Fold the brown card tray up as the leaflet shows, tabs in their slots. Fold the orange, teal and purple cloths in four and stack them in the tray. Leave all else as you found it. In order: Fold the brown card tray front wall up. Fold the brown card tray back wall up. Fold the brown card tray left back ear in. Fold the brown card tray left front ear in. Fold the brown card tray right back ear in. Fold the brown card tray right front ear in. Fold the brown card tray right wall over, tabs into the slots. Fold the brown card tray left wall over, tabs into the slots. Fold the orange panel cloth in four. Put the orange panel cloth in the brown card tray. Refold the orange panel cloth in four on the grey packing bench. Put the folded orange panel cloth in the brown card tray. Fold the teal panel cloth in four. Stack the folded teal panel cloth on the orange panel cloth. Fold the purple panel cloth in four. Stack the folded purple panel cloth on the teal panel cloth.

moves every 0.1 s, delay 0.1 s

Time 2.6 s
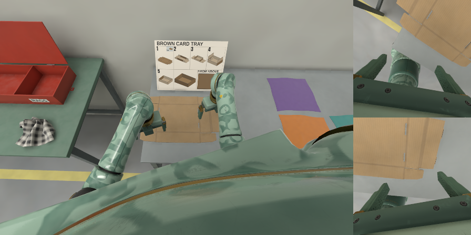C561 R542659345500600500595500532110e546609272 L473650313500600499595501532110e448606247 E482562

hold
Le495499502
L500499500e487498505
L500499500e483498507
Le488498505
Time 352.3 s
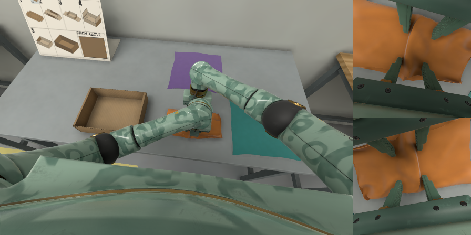C563 R521651334497596474401499510044e565579293 L518653315501599516599501490045e450601280 E507563

hold
R501503499500500500495 L499504500500500500494
L499503500
R501504499
hold
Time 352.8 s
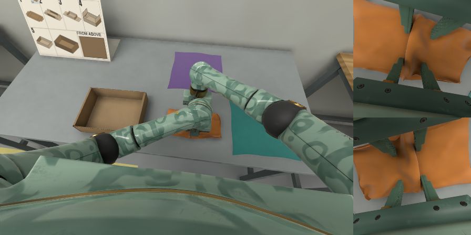C563 R521651334497597474401499510040e565579293 L518653315501599516599501490040e450602280 E507563

R501504499499500499494 L499504500500500500495
hold
R501504499500500500500
R501503499
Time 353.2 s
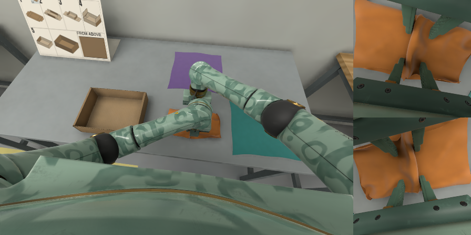C563 R521651334497596474400500510034e565579293 L518653315501599516599501490035e450602280 E507563

R501503499500500500495 L499504500499500500494
R501504499
hold
L499503500
R501504499499500500494 L499503500500500500494
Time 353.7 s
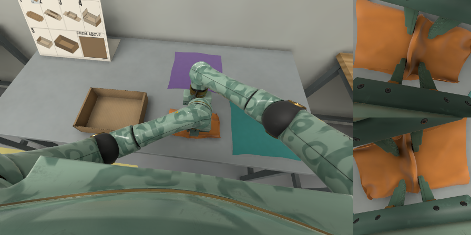C563 R521651334497597474400499510030e565579293 L518653315501599516599500490030e450601280 E507563

hold
L499504499
R501503499
R501503499500500500494 L500504500500500501494
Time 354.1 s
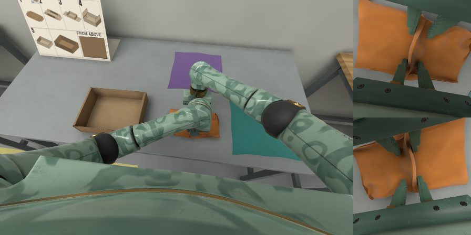C563 R521651334497596474400499510025e565579293 L518653315501599516599500490024e450602280 E507563

hold
R501504499
L499503499
R500504499499501499494 L499504499500500500495
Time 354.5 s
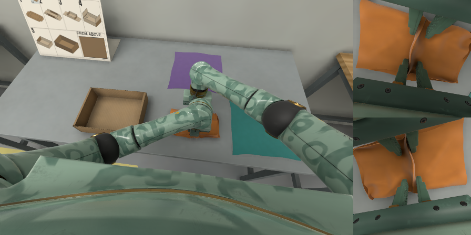C563 R521651334497597474400499510020e565579293 L518653315500599516599501490019e451601280 E507563

hold
R501503499500500500500
L499504500499500500500
R501504499500500500495 L499504500499500500495
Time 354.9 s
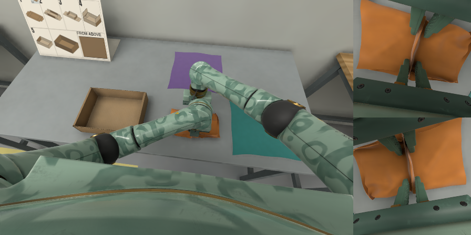C563 R521651334497597474401500510014e565579293 L518653315501599516599501490015e451602279 E507563

hold
L499503499500500500497
hold
R501503499500500500497 L499504499500500500497
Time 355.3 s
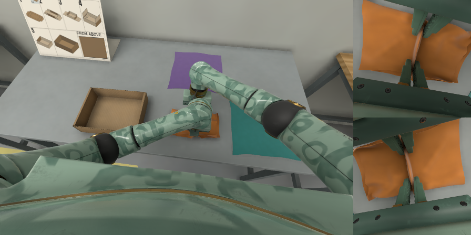C563 R521651334497597474401500510010e565579293 L518653315501599516599501490007e450602279 E507563

R501503499500500500497
R501504499 L500504499499500500503
hold
R501504499499500500497 L499504499500500501497
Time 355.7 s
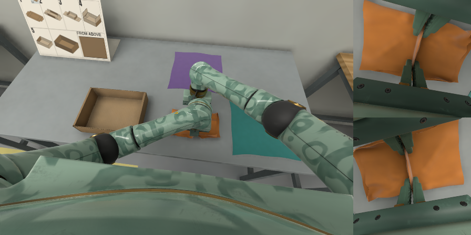C563 R521651334497597474401500510006e565580293 L518653315501599516599500490005e450602279 E507563

hold
L499504499499500500500
R501503499
R501503499500500499497
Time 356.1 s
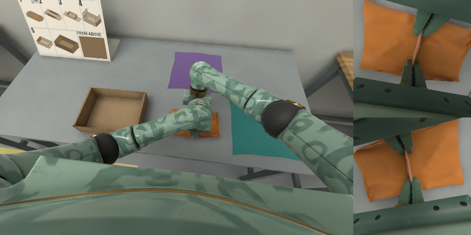C563 R521651334497596474401499510004e565579293 L518653315501599516600501490003e450602279 E507563

hold
R501504499500500500500
hold
hold
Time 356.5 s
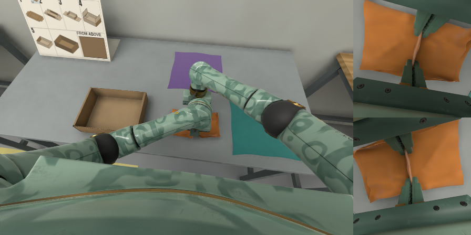C563 R521651334497596474401500510003e565579293 L518653315501599516600500490003e450602279 E507563

R501499500 L500500500
R502495501 L500495500
R502490502 L500490500
R501486501 L500486500
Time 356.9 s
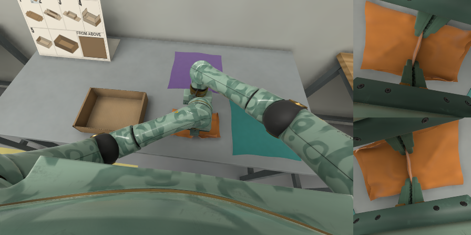C563 R521649334497596474401500510003e566579292 L518652315501599516599501490003e450602279 E507563

R500485501 L501485499
R501484502 L501485499500500500500
R502483502 L502484499
R502482501500500499500 L502482499
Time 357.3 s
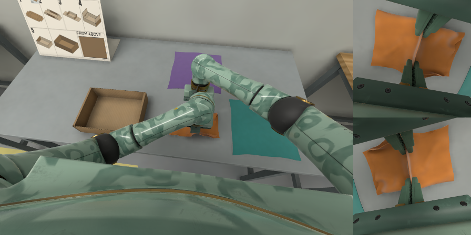C563 R521643334497596474401500510003e568577293 L518645315501599516599500490003e451601279 E507563

R503481501 L503481498
R504479501 L504480498e507498501
R507477500 L507479498499500500500
R509476500 L509477497
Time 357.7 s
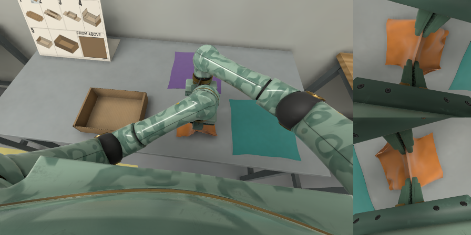C563 R523635334498596474400500510003e572574295 L520637315501599516599500490003e454601279 E507563

R512475500 L511475497
R513473500 L512473497
R514471500 L513472496e518491506
R514472500 L514473496e512487515
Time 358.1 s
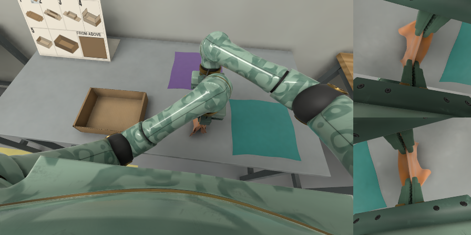C563 R527624334497596474400500510003e579570296 L524626315502599516599500490003e462599278 E507563

R509482501 L509483497e508491511
hold
R501498501
L500500498
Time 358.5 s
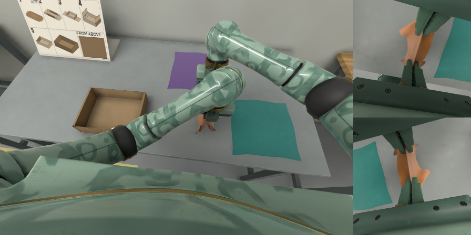C563 R530618333498596473400500510003e584565297 L527620314501599516599500490003e465596283 E507563

hold
hold
R498503501500500498500 L498504499499500498500
R496506501500500496500 L496507499499500496500
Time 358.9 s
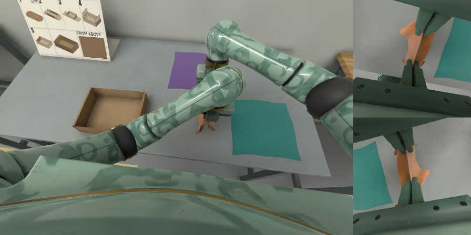C563 R530618333498596473401501510003e584565297 L527620315502599516599500490003e465596283 E507563

R494508501501500495500 L494509500499500495500
R494509500501500495500 L494510500499500495500
R495510500500500495500 L494511499499500495500
R494511500500500495500 L494512500499500495500
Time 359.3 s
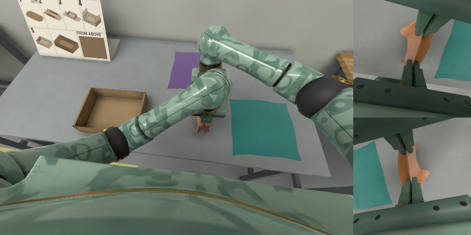C563 R528622333505596473401508510003e579566298 L525624315509598515599493490003e460598282 E507563

R493512501500500495500 L494512500499500495500
R493512501500499496500 L493512500499500495500
R493512501500499496500 L493513500500500496500
R494512500500500496500 L494513500500500496500
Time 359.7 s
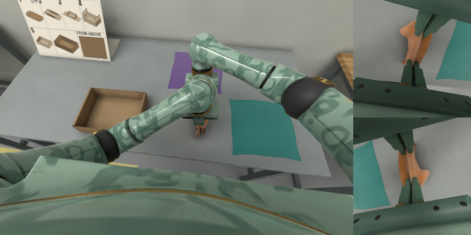C563 R525627334511595472401514509003e572567299 L522629315516598514598486490003e452600281 E507563

R496508500 L496508500
R499503500501500499500
hold
hold
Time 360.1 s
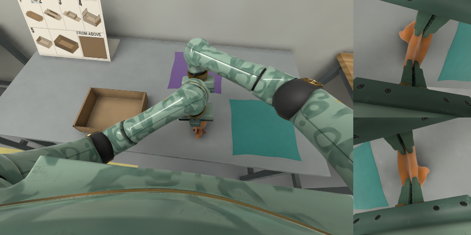C563 R524630334514595472402518510003e568568299 L521632315518597514598483490003e448601280 E507563

hold
B500502500
R500499500 B500509500
R499499500 B500518500
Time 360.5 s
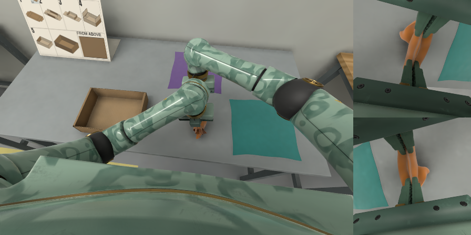C563 R524630334514595472402517510003e568568299 L521632315518597514598483490003e448601280 E507563

B500527500
B500535500
B500542500
B500548500
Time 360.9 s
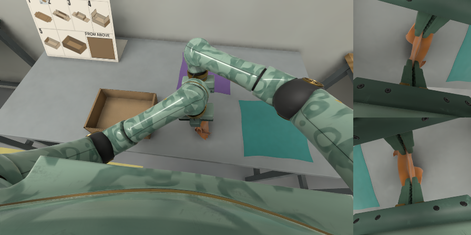C563 R524630334514595472402517510003e570568299 L521632315518597514598483490003e450601280 E507563

B500553500
B500556500
B500557500
B500556500
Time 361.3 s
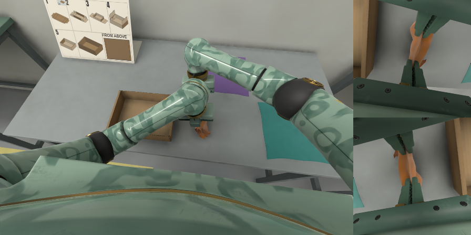C563 R524630334514595472402517510003e571568299 L521632315518597514598483490003e451601280 E507563

B500554499
B500551499
B500546500
B500539500
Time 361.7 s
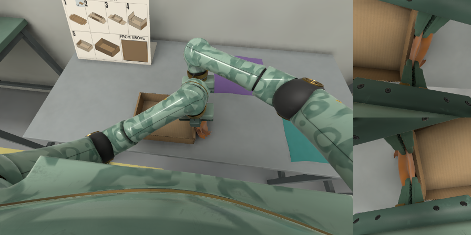C563 R524630334514595472402518510003e571568299 L521632315518597514598483490003e451601280 E507563

B500531500
B500522500
B500513500
hold
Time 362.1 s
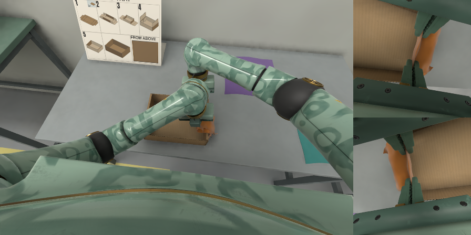C563 R524630334514595472402518510003e569568299 L521632315519597514598483490003e449601280 E507563

hold
hold
hold
hold
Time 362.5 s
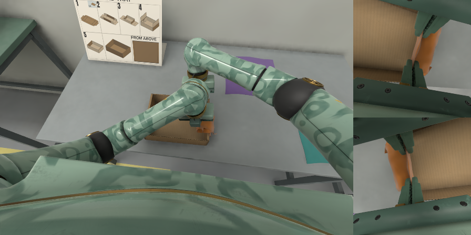C563 R524630334514595472402517510003e568568299 L521632315518597514598483490003e448601280 E507563

hold
hold
hold
hold
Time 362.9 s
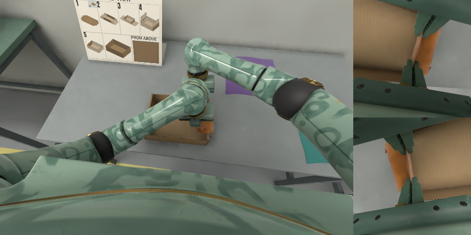C563 R524630334514595472402517510003e568568299 L521632315518597514598483490003e448601280 E507563

hold
B500506500
B500517500
B500529500
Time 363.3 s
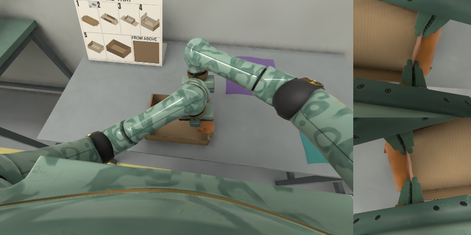C563 R523630334514595472402517510003e568568299 L520632315518597514598483490003e448601280 E507563

B500538500
B500541500
B500537499
B500527499
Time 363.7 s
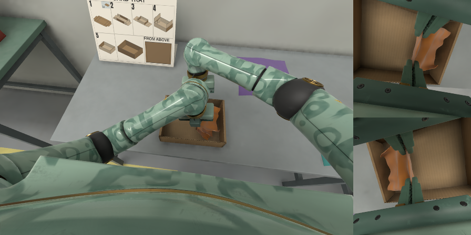C563 R524630334514595472402518510003e570568299 L521632315518597514598483490003e451601280 E507563

B500513500
hold
hold
hold
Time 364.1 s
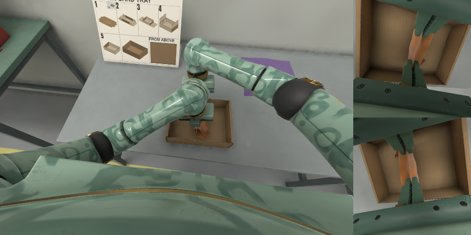C563 R524630334514595472402517510003e567568299 L521632315518597514598483490003e448601280 E507563

hold
hold
hold
R495503500 L495503500500500499500
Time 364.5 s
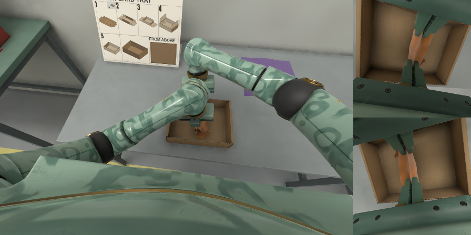C563 R524630334514595472402518510003e568568299 L521632315518597514598483490003e448601280 E507563

R489507501500500499500 L489506501
R487509501500500498500 L488508501499500498500
R489509501501500498500 L489509500499500498500
R490509501501499498500 L490509500500500498500
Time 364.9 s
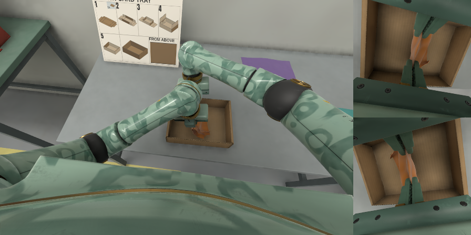C563 R520633334516595472402519510003e563569299 L517635316520597514598481490003e444602279 E507563

R490509501 L490509500
R490509501501500499500 L490509501500500499500
R491509501 L490510501500500498500
R491509501500500499500 L492510500
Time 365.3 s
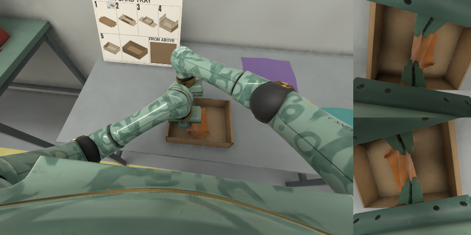C563 R515637335518594472403521509003e555570298 L513639316522596514597479490003e438603277 E507563

R492509501500500498500 L493510500500500499500
R493509501 L493510500499500499500
R494510501 L493510500
R495510501 L495509500500500499500
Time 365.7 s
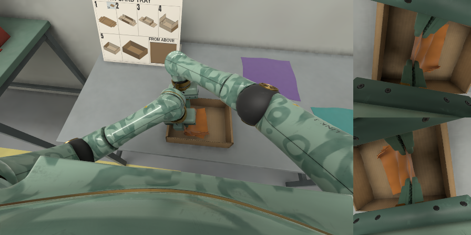C563 R512642335520594472403523509003e546570297 L509644316524596513597477490003e434603276 E507563

R495509501 L496509500
R495509501501500499500 L496510500
R497508501 L496509500
R498505500 L498505499500500499500
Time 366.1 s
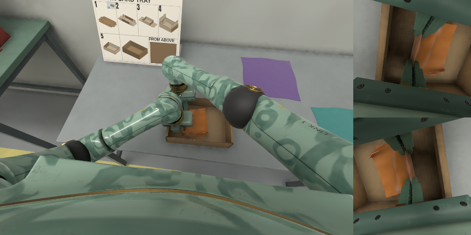C563 R510646335520594472403524509003e538569295 L507648317524596514597477490003e431604274 E507563

L500501499
hold
hold
R501498500500500500510 L500499499500500500510
